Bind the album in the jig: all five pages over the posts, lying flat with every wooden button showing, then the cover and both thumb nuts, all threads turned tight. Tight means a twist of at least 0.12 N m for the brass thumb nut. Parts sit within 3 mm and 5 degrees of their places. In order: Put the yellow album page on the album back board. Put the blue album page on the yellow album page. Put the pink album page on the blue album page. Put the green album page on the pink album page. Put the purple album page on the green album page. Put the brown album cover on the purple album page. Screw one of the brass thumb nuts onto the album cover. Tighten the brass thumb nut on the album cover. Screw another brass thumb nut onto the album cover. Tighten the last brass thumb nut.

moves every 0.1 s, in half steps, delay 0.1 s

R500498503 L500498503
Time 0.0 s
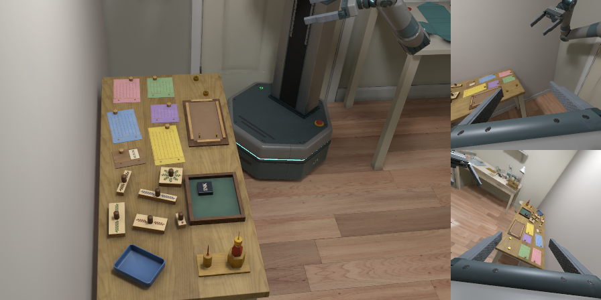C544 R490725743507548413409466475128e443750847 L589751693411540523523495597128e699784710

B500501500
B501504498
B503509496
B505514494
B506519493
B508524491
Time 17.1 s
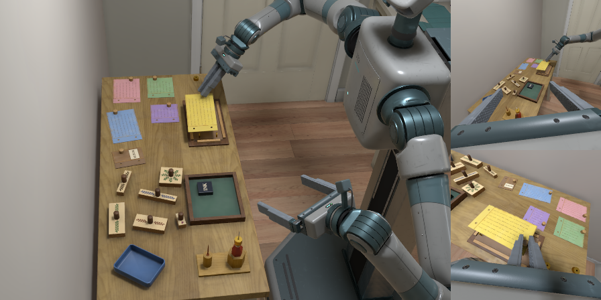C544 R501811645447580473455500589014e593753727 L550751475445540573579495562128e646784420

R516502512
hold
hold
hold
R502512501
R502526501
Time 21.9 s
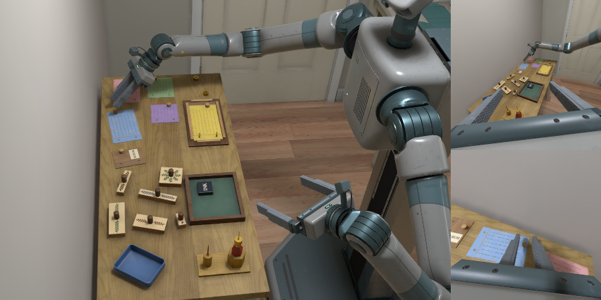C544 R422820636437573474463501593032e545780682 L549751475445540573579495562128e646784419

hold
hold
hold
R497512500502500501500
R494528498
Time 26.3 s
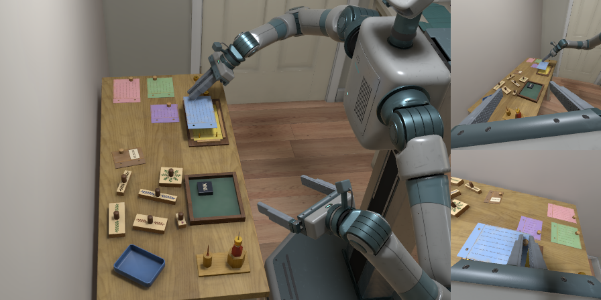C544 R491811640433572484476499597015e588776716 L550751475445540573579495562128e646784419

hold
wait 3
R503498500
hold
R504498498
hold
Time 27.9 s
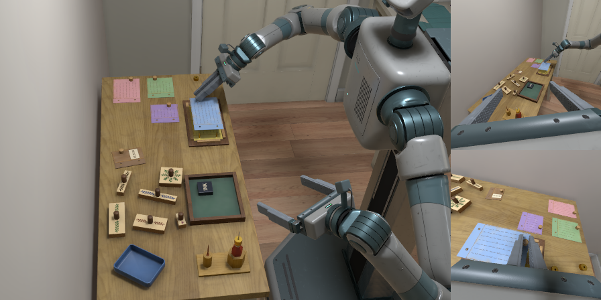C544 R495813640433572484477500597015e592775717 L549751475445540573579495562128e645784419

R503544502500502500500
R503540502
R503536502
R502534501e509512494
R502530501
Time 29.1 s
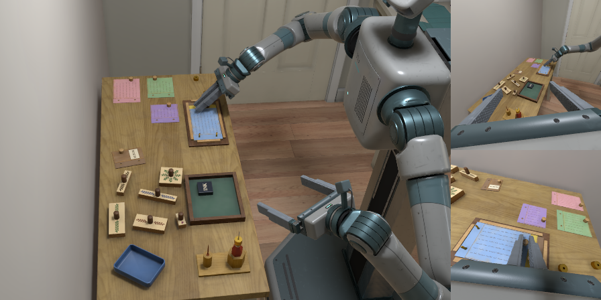C544 R495825641432572485478500597015e596781715 L550751475445540573579495562128e646784419

hold
L502498501
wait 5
R500496500
hold
hold
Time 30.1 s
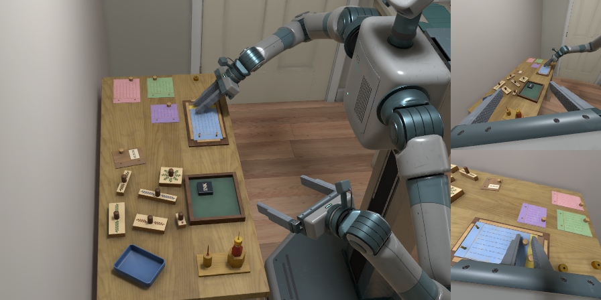C544 R495826641432572485478500597030e596781715 L549751475445540573579495562128e646784419

hold
R502482501
R498462503500498500503
R481436516
R459426532
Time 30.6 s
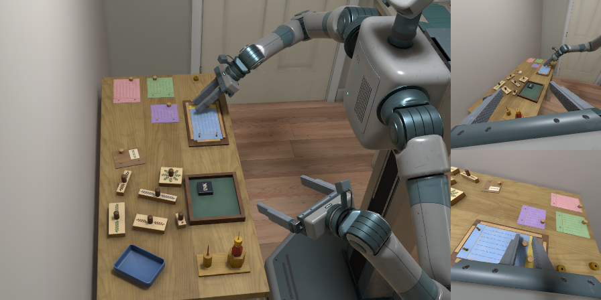C544 R494822641432572485477500597033e595780715 L549751475445540573579495562128e646784419

R428436554500498500500
R404460571500496500500
R388480582
R383488588499496502500
R383492588499496502500
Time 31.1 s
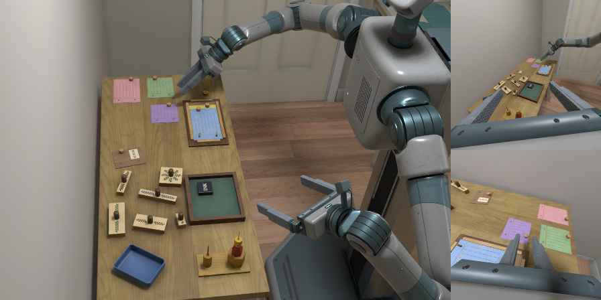C544 R477813653433573483475500597033e588771718 L549751475445540573579495562128e646784419

R383494588
R382498587500498500500
R382500587500498500500
R382502587502496501500
R385506587
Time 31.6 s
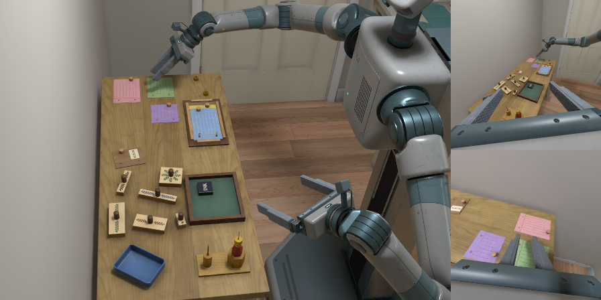C544 R452812670434573481473501596033e577769715 L549751475445540573579495562128e646784419

R391516581502496501500
R402526572
R431540551
R460544528
R487534511502500501500
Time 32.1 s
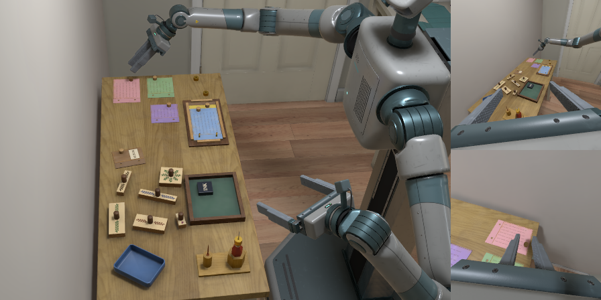C544 R431817685434573479470501595033e561771705 L549751475445540573579495562128e646784419

R499518502
hold
hold
R502500501500500500500
hold
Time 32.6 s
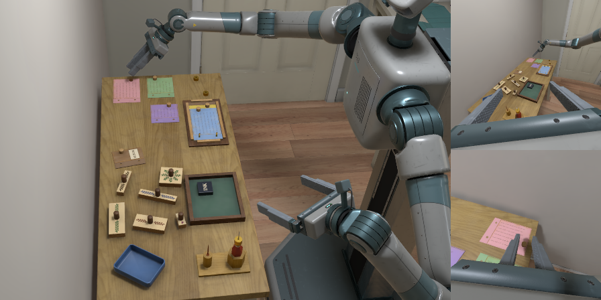C544 R430821686434572479470500595033e560772703 L549751475445540573579495562128e646784420

hold
hold
R498512496
R496526495
R495540494
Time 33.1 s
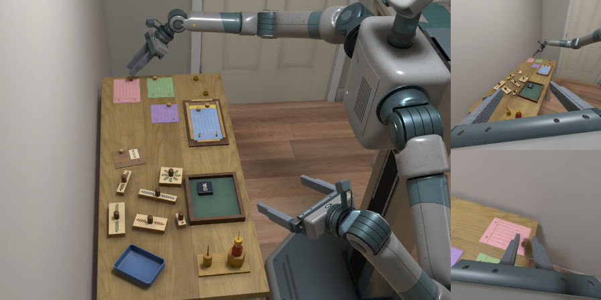C544 R430822686434572479470500595033e560772703 L549751475445540573579495562128e646784420

R495542496
R498532499
hold
hold
hold
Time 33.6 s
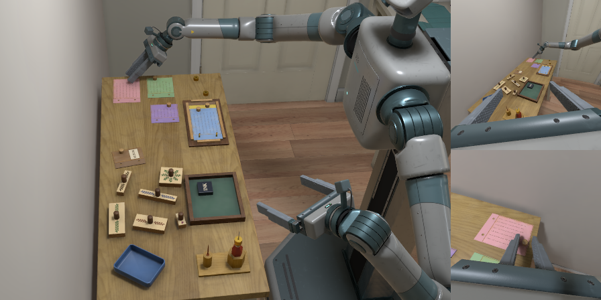C544 R429829685434572479470500595033e558775700 L549751475445540573579495562128e646784419

R503498500500500500495
hold
R503498500500500500495
R503498500500500500495
R503498500500500500495
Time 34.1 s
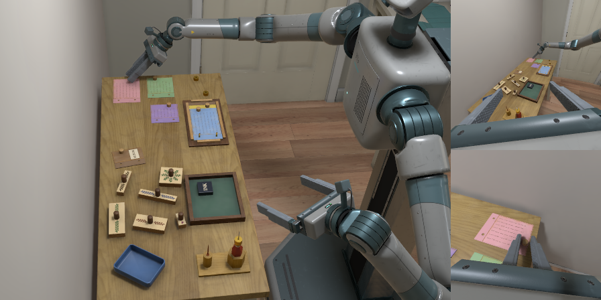C544 R429829685434572479470500595023e559775700 L549751475445540573579495562128e646784420

R502498501500500500495
R502498501500500500495
R500498500500500500495
R501498498500500500495
hold
R503498500500500500495
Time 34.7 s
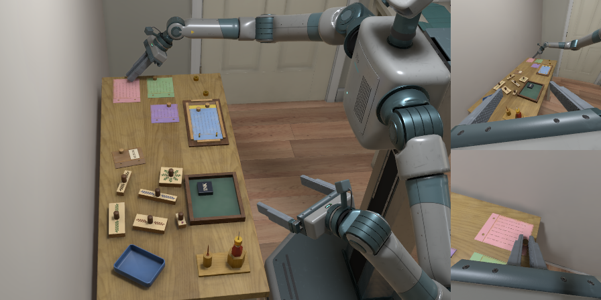C544 R429829685434573479470500595015e558775700 L549751475445540573579495562128e646784420

hold
R503498500499500502504
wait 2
R503498500500500500500
hold
R502488501
R502472501
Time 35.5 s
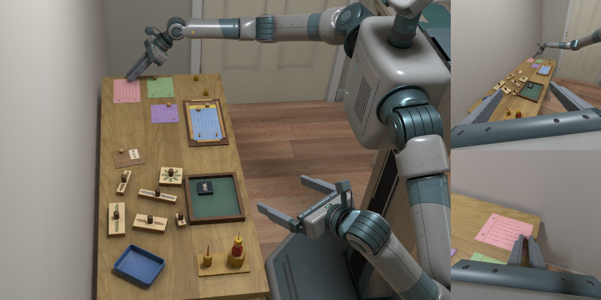C544 R429829685434572479470500595015e559776700 L549751475445540573579495562128e646784420

R504442498
R512412494
R534402478
R567420455
R597450435
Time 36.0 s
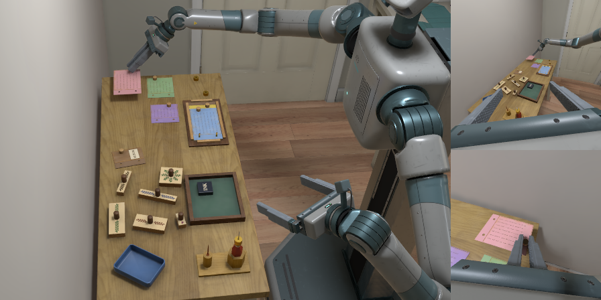C544 R432815683434572480470500596015e560771704 L549751475445540573579495562128e646784420

R616476423
R622488418
R623494417
R624496415498498499500
R626498416
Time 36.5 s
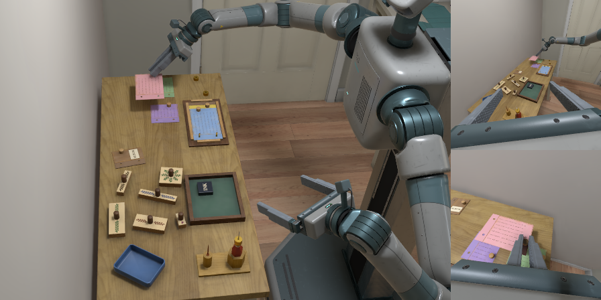C544 R455810668434572480471499596015e576767715 L549751475445540573579495562128e646784420

R626500416
R626502416
R626504416
R625506418
R621508420
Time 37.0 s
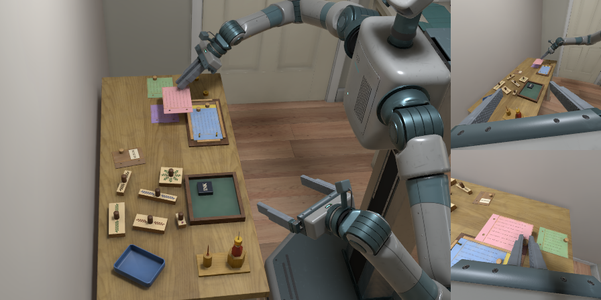C544 R481811651434572480470500595015e588765721 L549751475445540573579495562128e646784419

R617510422e530520500
R602510431e524524495
R581508447e516522495
R552504466e511518495
R527502483e505512496
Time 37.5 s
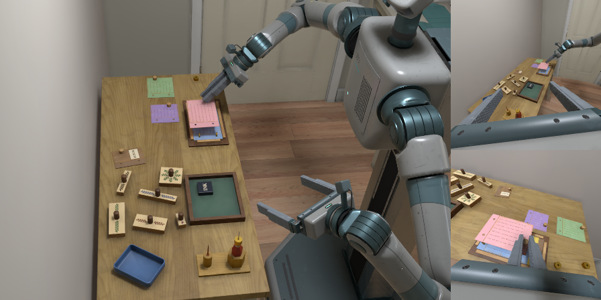C544 R502812637434572479470500595015e595769721 L549751475445540573579495562128e646784419

R512500494500498500500e501504498
Re501502498
hold
hold
R503512500
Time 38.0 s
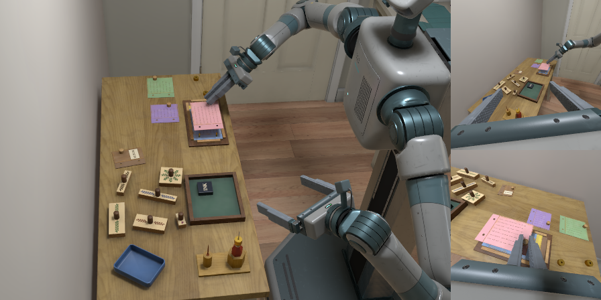C544 R504813636434572479469500595015e596770721 L549751475445540573579495562128e645784419

R503526500
R503540500
R502540501500502500500
R503540502
R502534501
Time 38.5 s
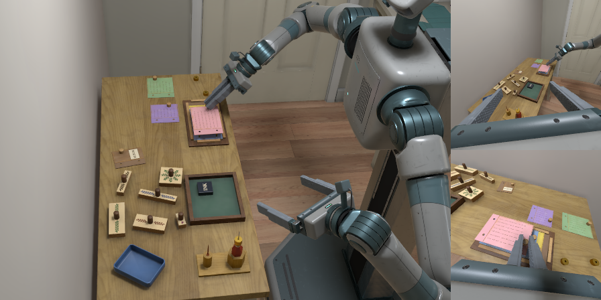C544 R504819636434572479470500595015e597773720 L549751475445540573579495562128e645784419

R502532501
R502528501
R503518500
R503508500
hold
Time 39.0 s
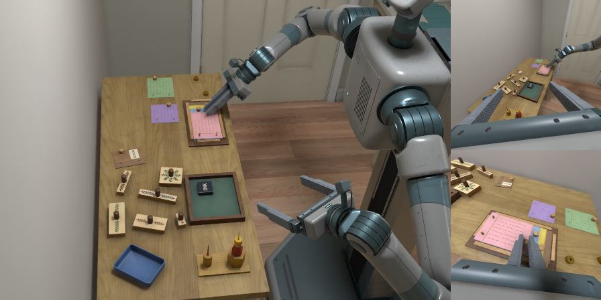C544 R505825636434572479470500595015e600777718 L549751475445540573579495562128e645784419

hold
R502500501500500500515
hold
hold
hold
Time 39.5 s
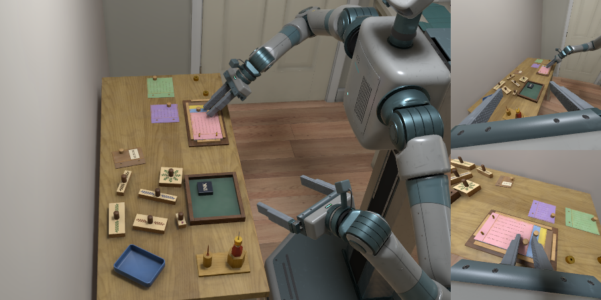C544 R505825636434572479470500595030e600777718 L549751475445540573579495562128e645784419

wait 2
R502482501
R499464504500500500503
R485440517e475450521
R470430535e470430528
R444440560501500498500
R424460581
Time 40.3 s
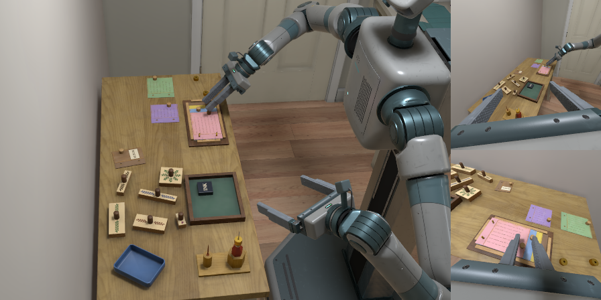C544 R502817638434572479470500595033e597771721 L549751475445540573579495562128e645784419

R410478595500498497500
R406488602
R404492604
R404494604500500500500
R406498602
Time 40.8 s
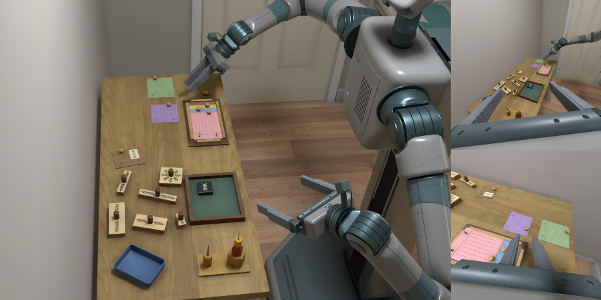C544 R484812656436574479469501595033e593758725 L549751475445540573579495562128e646784419

R406500602501502498500
R406502602
R407506600
R411516594501500498500
R423526582
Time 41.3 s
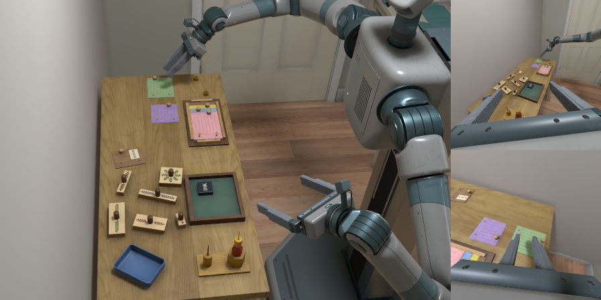C544 R464813677437575479469501595033e586759723 L549751475445540573579495562128e646784419

R447538558
R472542532
R491530513
R500516503
hold
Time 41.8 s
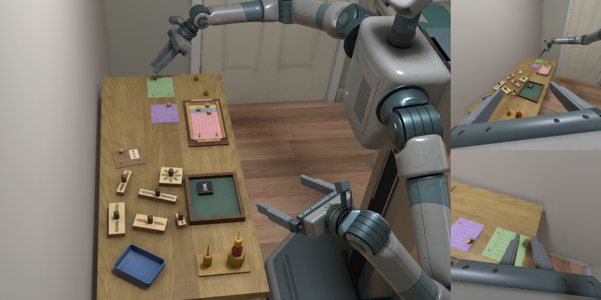C544 R453820689437575479469501595033e579765718 L549751475445540573579495562128e646784419

hold
hold
hold
hold
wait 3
R497512498
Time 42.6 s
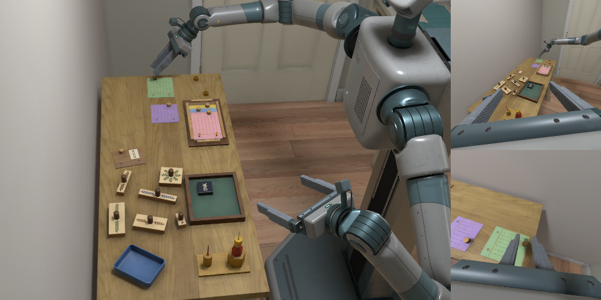C544 R453821688437575479469501595033e579765718 L549751475445540573579495562128e646784419

R495526496
R494540495
R497542498
R500530500
R500516500
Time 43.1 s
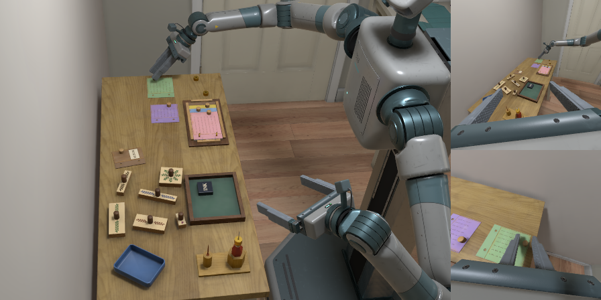C544 R452827688437575479469501595033e578768716 L549751475445540573579495562128e646784419

R502504501
hold
hold
R502496501503500500495
hold
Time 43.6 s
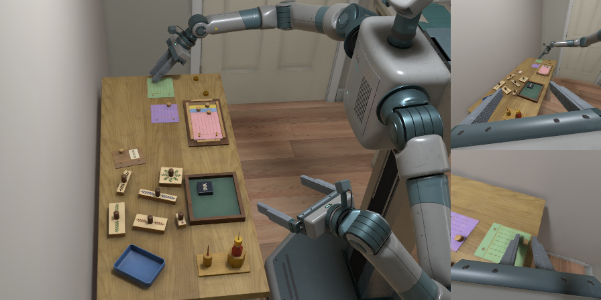C544 R452829688437575479469501595033e578769715 L549751475445540573579495562128e646784419

R500496500500500500495
R501498498
R501498498500500500495
R503498500
R503498500500500500495
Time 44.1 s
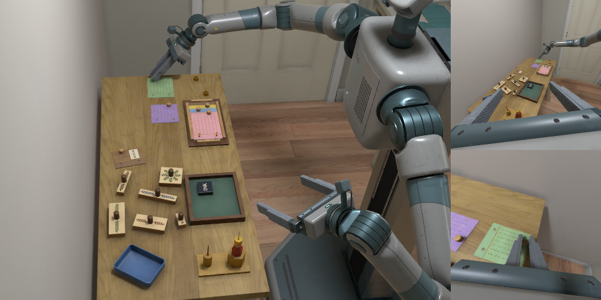C544 R451829688437575480469500595018e577769715 L549751475445540573579495562128e646784419

hold
R503498500500500500495
hold
hold
hold
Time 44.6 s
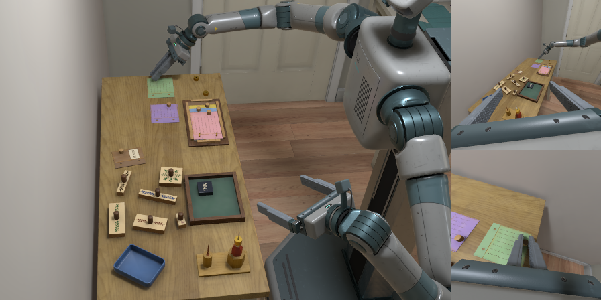C544 R452829688437575480469500595015e577769715 L549751475445540573579495562128e646784419

R502482501
R503462500
R505428496
R512408484
R533412455
R557434425
